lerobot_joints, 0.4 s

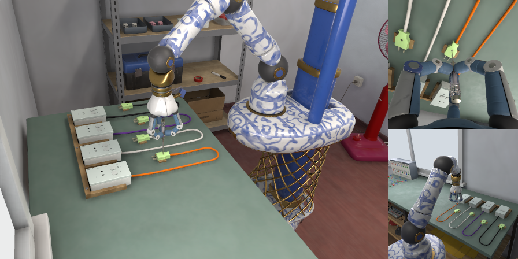R joints 8 35 32 89 -19 63 -59, 541 128 92, -2 1 -100, 4 100 1, 6, tips 0 -9 130, 10 4 130, -11 8 130. Torso joints 430. Base. Camera 831 964 686, -36 -76 -54, -92 40 5
{"j1.pos": 7.9, "j2.pos": 35.1, "j3.pos": 32.3, "j4.pos": 89.3, "j5.pos": -19.3, "j6.pos": 62.6, "j7.pos": -58.6, "grip.pos": 5, "thumb_x.pos": 0.0, "thumb_y.pos": -9.4, "thumb_z.pos": 130.3, "index_x.pos": 9.9, "index_y.pos": 4.4, "index_z.pos": 130.4, "middle_x.pos": -10.6, "middle_y.pos": 8.2, "middle_z.pos": 130.4, "t1.pos": 429.6, "forward.pos": 0.0, "left.pos": 0.0, "turn_left.pos": 0.0}

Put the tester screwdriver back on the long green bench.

{"j1.pos": 7.0, "j2.pos": 35.6, "j3.pos": 31.3, "j4.pos": 89.5, "j5.pos": -19.3, "j6.pos": 62.1, "j7.pos": -55.5, "grip.pos": 15, "thumb_x.pos": 0.0, "thumb_y.pos": 12.6, "thumb_z.pos": 109.1, "index_x.pos": -21.0, "index_y.pos": -9.0, "index_z.pos": 94.0, "middle_x.pos": 18.5, "middle_y.pos": -12.7, "middle_z.pos": 94.4, "t1.pos": 429.4, "forward.pos": 0.0, "left.pos": 0.1, "turn_left.pos": 0.0}
